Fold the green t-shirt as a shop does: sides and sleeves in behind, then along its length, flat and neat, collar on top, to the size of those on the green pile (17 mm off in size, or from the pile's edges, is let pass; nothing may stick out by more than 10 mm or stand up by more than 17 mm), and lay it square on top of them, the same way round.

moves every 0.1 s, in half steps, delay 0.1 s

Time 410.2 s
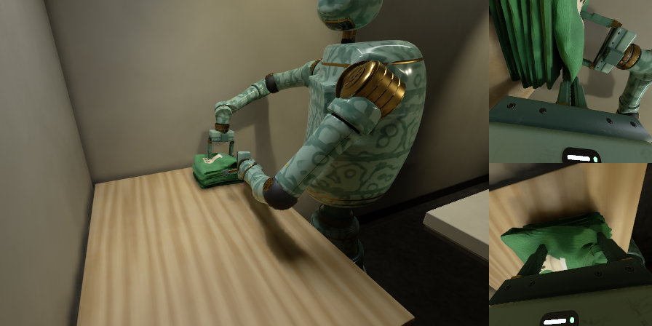C523 R471619542492599490590512543095e534537580 L493613519477521595499402521004e523584399

R503478503
R502472501
R502472501
R502476501
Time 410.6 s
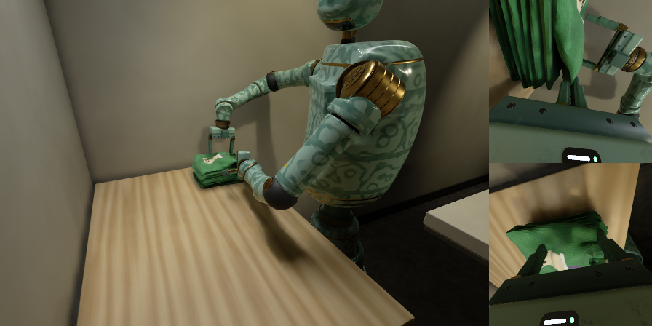C523 R472614543492599490590512543095e536535582 L493613519477521595499402521004e523584399

R497476497
R493472489501500498503
R490468484503500495500
R487462483504500493503
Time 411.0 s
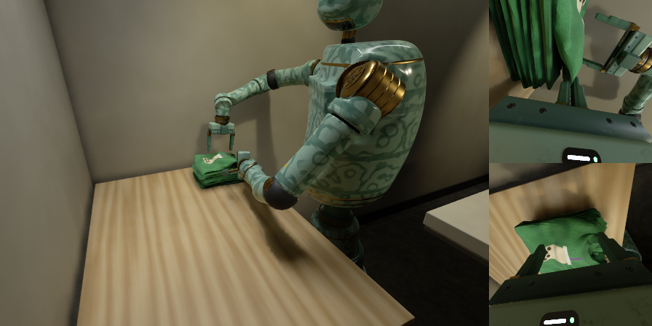C523 R471609541493599490590511543098e535533582 L493613519477521595499402521004e523584399

R487458481504500493500
R486454477504500493503
R486452477502500493500
R483450475502500493500
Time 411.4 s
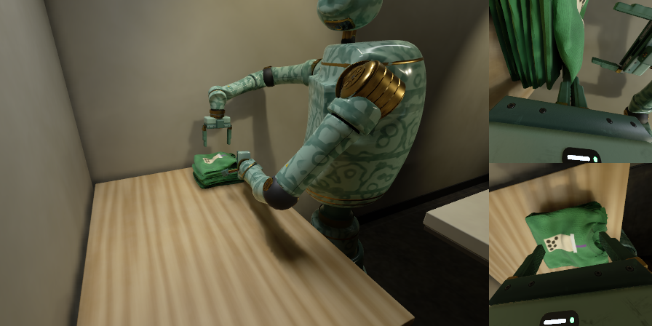C523 R468601537498600493590505543104e530529579 L493613519477521595499402521004e523584399

R484450477504500493500
R486452477504500493504
R486454479504500493500
R487460481502500493500
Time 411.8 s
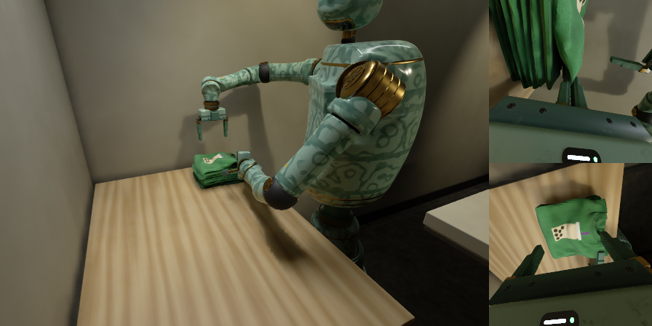C523 R464589532503600496590499543108e523523573 L493613519477521595499402521004e523584399

R490466484503500495500
R493472487503500495500
R496482493
hold
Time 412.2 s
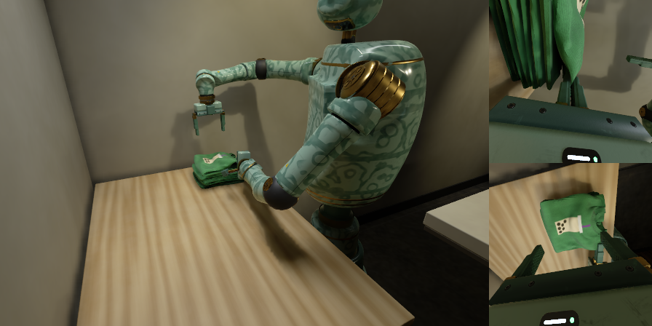C523 R462584529507600498590495543108e520520570 L493613519477521595499402521004e523584399

hold
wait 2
L502494499
L502488499
L502482501
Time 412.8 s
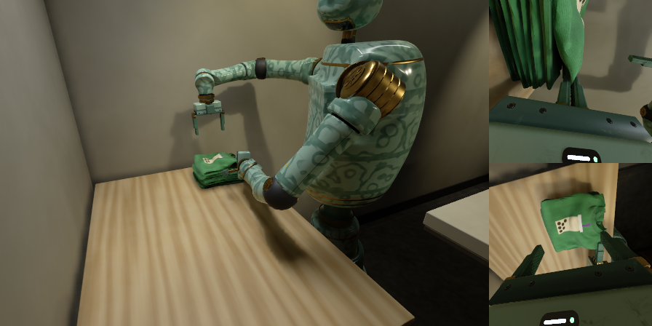C523 R462584529507600498590495543108e519520570 L493613519477521595499402521004e523584399

L504478501
L504476501
L502476501
L502480499
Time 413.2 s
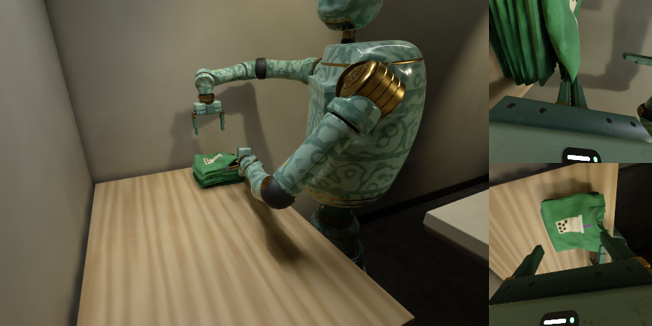C523 R462584529507600498590495543108e519520570 L493609519477521595499402521004e521582398

L502486499
L502496499
L504504501
L507510502
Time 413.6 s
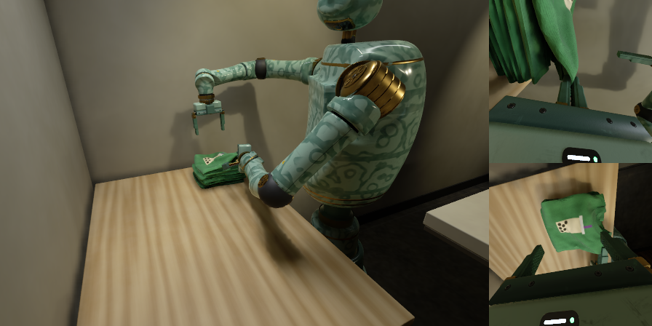C523 R462584529507600498590495543108e519520570 L494606519477521595499402521004e519581397

L507514502
L506516500
L508514500
L507512502
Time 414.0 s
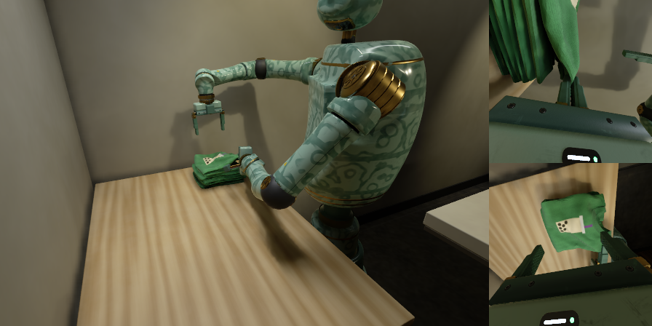C523 R462584529507600498590495543108e519520570 L495609520477521595499402521004e521583398

L505510503499498498500
L502506501
L502502499500500500500
hold
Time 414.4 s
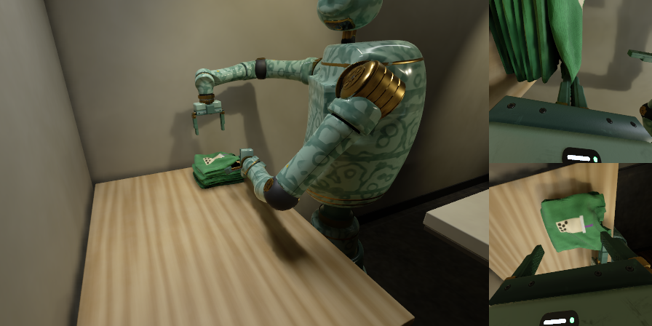C523 R462584529507600498590495543108e519520570 L496611520477521595498402521004e523584399

hold
L500502500
L500506500499500498500
L500512500
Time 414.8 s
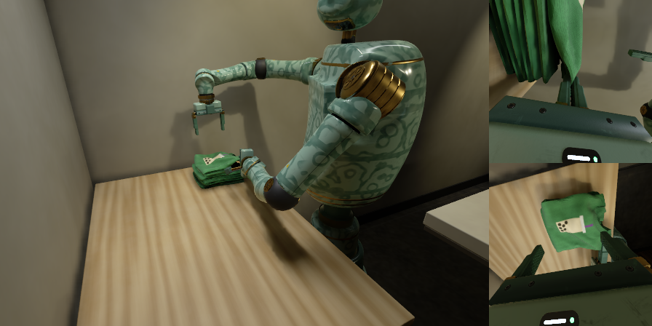C523 R462584529507600498590495543108e519520570 L496612520477521595498402521004e523584399

L500516500501500498500
L498518501501500498500
L500516500501498498500
L498514501499498498500
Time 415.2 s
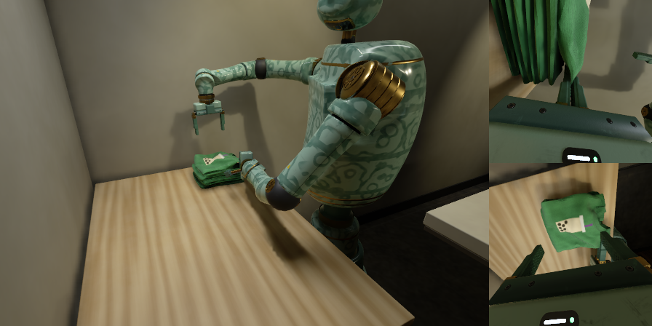C523 R462584529507600498590495543108e519520570 L495615520478521595497402521004e525585400

L500510500499500498510
L500504500499500498509
L500498500500500500509
hold
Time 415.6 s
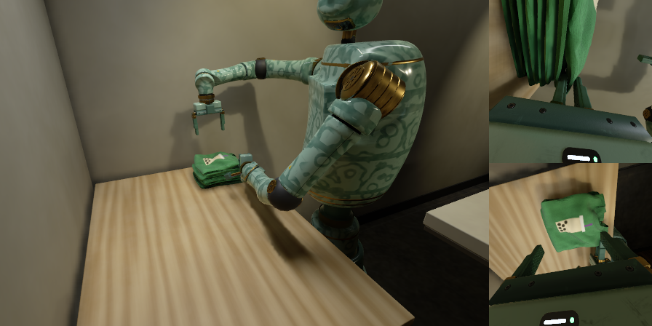C523 R462584529507600498590495543108e519520570 L495617520477521595495402521013e526586401

L502496499500500500504
L502496499
L502494499
hold
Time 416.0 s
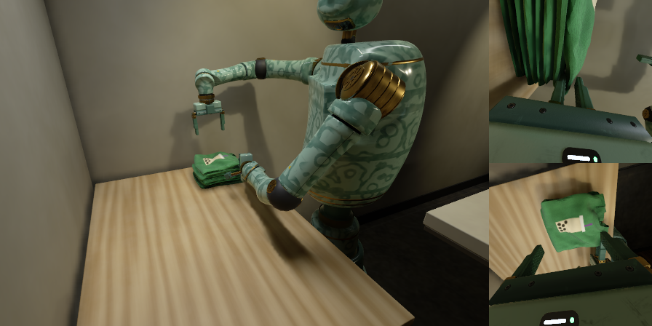C523 R462584529507600498590495543108e519520570 L495616520477521595495402521018e526585401

hold
L508500500
L516500500
L523502502
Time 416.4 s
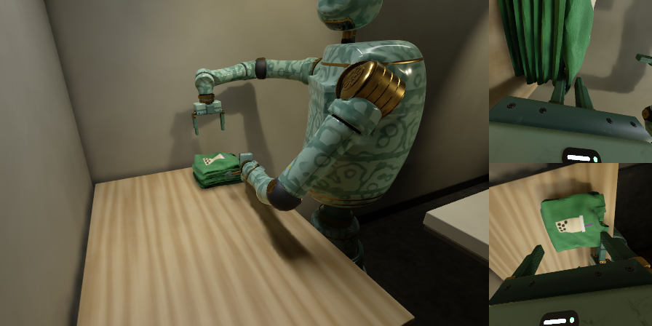C523 R462584529507600498590495543108e519520570 L496616520477521595495402521018e526586400

L527502501
L530502503
L529502501
L530502503
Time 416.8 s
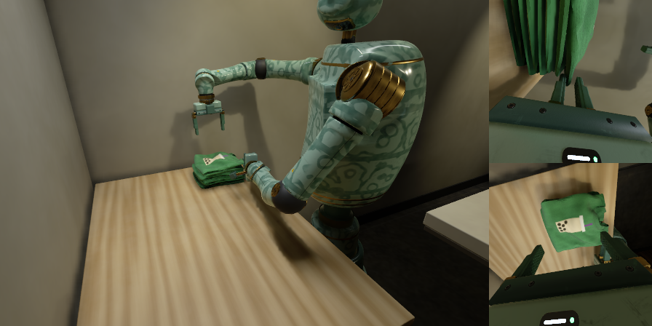C523 R462584529507600498590495543108e519520570 L501617521477521595495402521018e529588400

L527502501
L527500501
L521500501
L513502501
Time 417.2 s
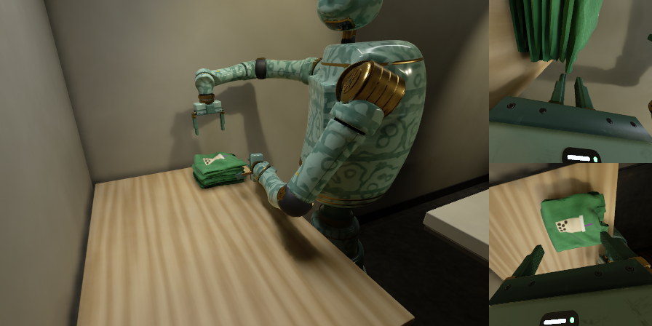C523 R462584529507600498590495543108e519520570 L507617521477521595495402521018e533590399

hold
hold
hold
R501500498500492500500 L503498495
R503500497501484502500 L504498493
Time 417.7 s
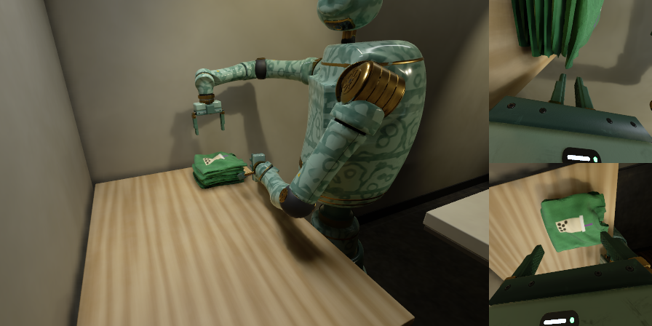C523 R462584529507600498590495543108e519520570 L508617521477521595495402521018e534590400

R503500495499478502500 L504498491502498499500
R503500497499476502500 L503500489
R503502497500474500500 L505500486500498500500
R503500495500474500500 L504498484501498502500
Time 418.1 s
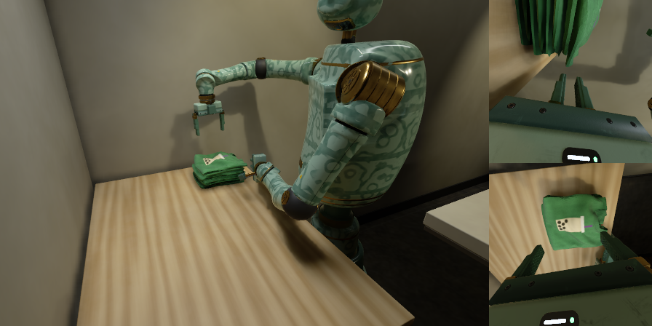C523 R463584529506600498583496555108e520519570 L509617519477521595495402520018e536591398

R503500495501474502500 L504496484501496502500
R503500495501472502500 L504498484
R503502495499470502500 L506498484500498500500
R503502495498470501500 L504498483502496499500
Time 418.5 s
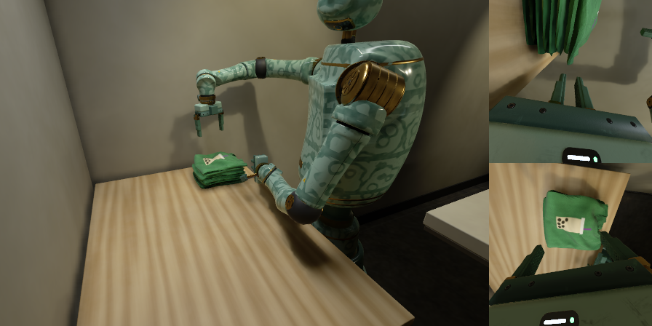C523 R463584528505600499569497572108e519519570 L510617516474521594495402520018e538592394

R503502495500470500500 L503498481
R505500495501468502497 L505498480500496500507
R505500495501466502500 L505498480500496500500
R505502495499466502500 L505498480502496499505
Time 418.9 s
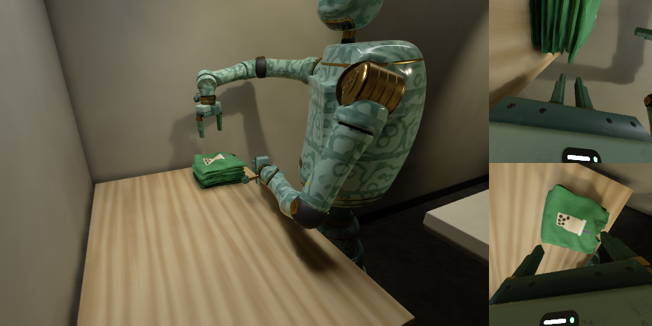C523 R464585527505600500551498586105e519518570 L511616512472520594494402520025e542593390

R503502495499466502500 L501498479502496501500
R503502495499464502500 L501498479502496501505
R504500493501462502500 L501498479501496502500
R504500493501462502497 L500498477500496500506
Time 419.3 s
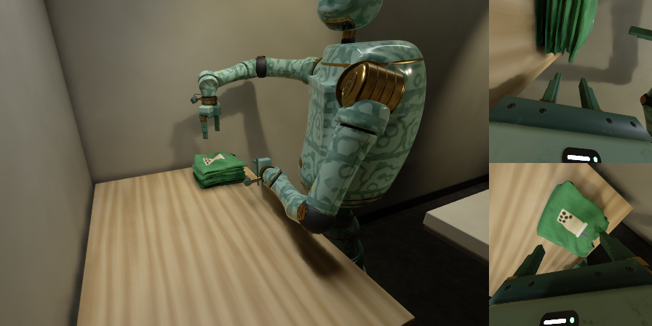C523 R464585526503600500530499595105e519518570 L511616508470519593494402518035e545594388

R504500493501462502500 L498496478502494499500
R505502495498462501500 L498496478502494499505
R505502495498462501500 L499498480501494502500
R504502493499462502500 L497498480501496502505
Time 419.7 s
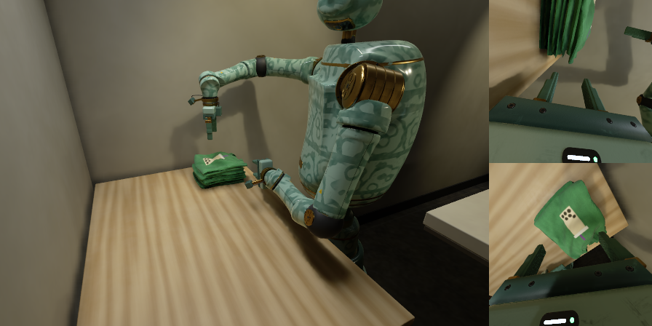C523 R465586525502600500503500600102e519517570 L511616504466519592494402517046e548594384

R504502493501460502500 L495498481502496499500
R504502493501460502497 L493498479502494499505
R504502493499460502500 L493498479
R504502493499460502497 L491496482501494502505
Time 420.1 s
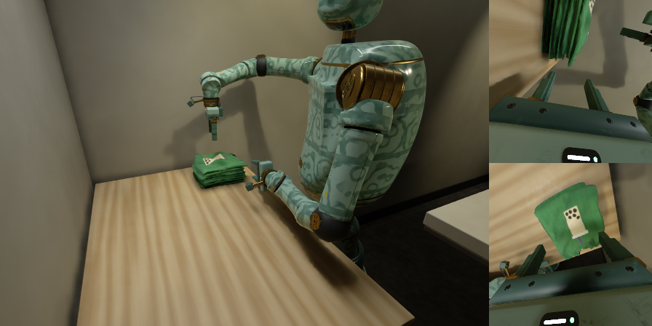C523 R466586523501600500471500596099e520516570 L510616499463518591493402517056e552595380

R505502495500460500500 L487496483502494501500
R504500493500460500500 L489500482502494499506
R504500493500460500500e499488498 L487500481500494500500
R504502493500460500500 L487498483501494502505
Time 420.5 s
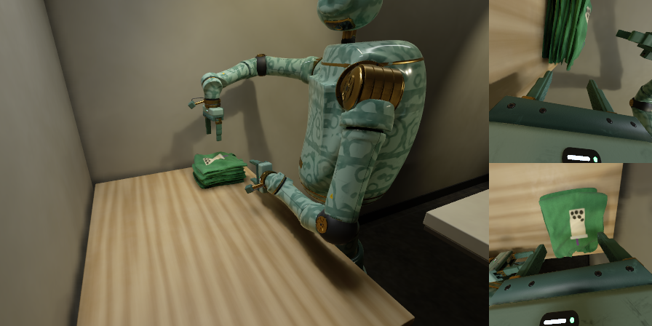C523 R467587522500600500444500583098e519515570 L507615495459517590493401515067e555595379

R504502493500460500500 L486498485
R507502494500460500497 L484498486502496499505
R505502495500460500500 L482498486502494499500
R504502493500460500500 L482498486502494499505
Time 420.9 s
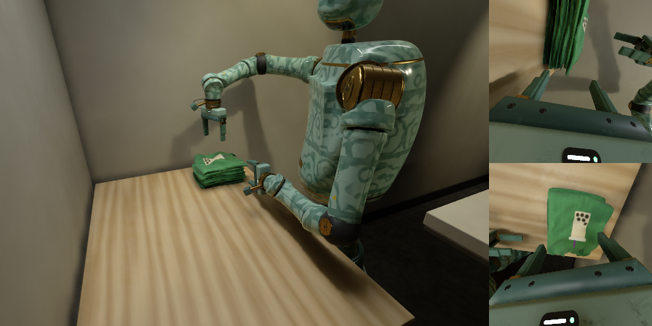C523 R468587521500600500425500566095e519514569 L504615492457516589493401515077e556595378

R504500493501462502500 L482498488501496502500
R505500495500464500500 L480498487501496502500
R505502495500464500500 L480500489500494500500
R504502493500464500497 L482500488
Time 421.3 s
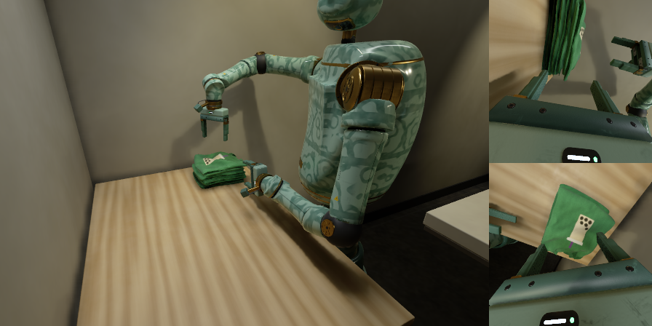C523 R469588519500600500410500543095e519514569 L500615489453515587493401514082e556595377

R504502493500464500500 L481500490502496499500
R505502495500464500500 L479500489502496501500
R505502495500466500500 L481500490501496502500
R505500495500468500500 L481498492500496500500
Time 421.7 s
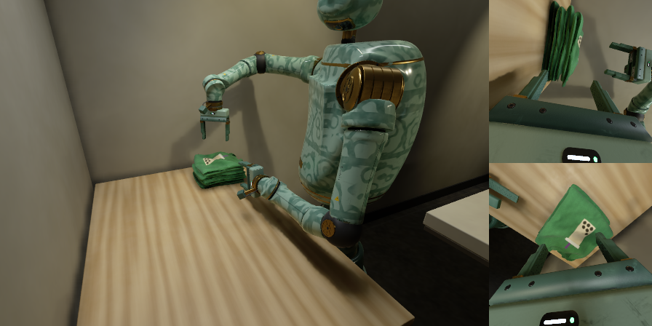C523 R469589518500600500402500518092e518513568 L496615487451515586493401513082e556595377

R503500495500470500500 L481498492500496500500
R503500495500470500497 L481500492500496500500
R503502495500470500500 L482500494500496500500
R505500495500470500500 L484500496
